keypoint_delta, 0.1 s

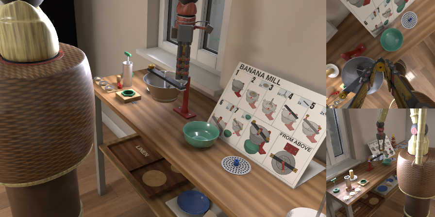R 89 412 1042, 1 100 0, -7 0 -100, 26. Base. Camera 665, 2 48 88, 100 -5 0

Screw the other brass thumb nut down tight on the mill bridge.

R501509498499500475502500527 B500500500
